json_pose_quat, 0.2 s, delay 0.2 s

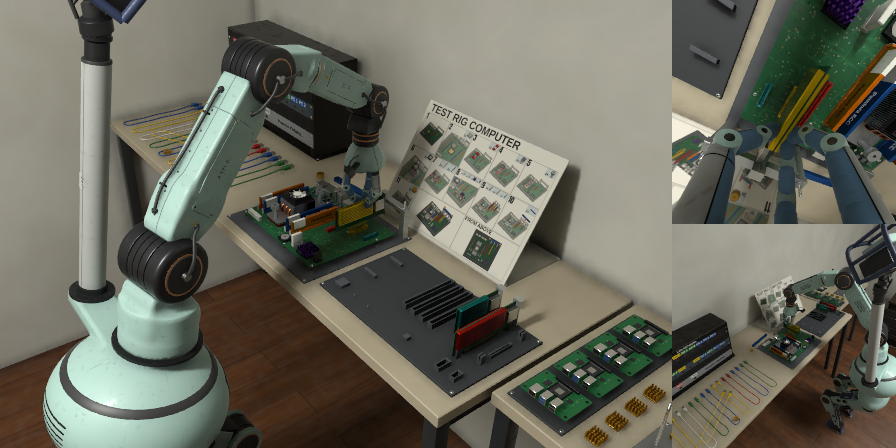R 503 113 89, -1 -1 -100, 1 100 -1, 5, tips 0 -14 146, 6 7 144, -5 7 143. Base. Camera -385 -991 891, 50 69 -52, 81 -59 0
{"arm": {"position": [0.503, 0.113, 0.089], "rotation": [0.006, -0.003, -1.000, 0.006], "gripper": 0.005, "thumb": [0.000, -0.014, 0.146], "index": [0.006, 0.007, 0.144], "middle": [-0.005, 0.007, 0.143]}, "base": [0.000, 0.000, 0.000]}

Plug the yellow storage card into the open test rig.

{"arm": {"position": [0.503, 0.113, 0.080], "rotation": [0.009, -0.003, -1.000, 0.011], "gripper": 0.037, "thumb": [0.000, 0.020, 0.122], "index": [-0.026, -0.015, 0.110], "middle": [0.026, -0.015, 0.109]}}
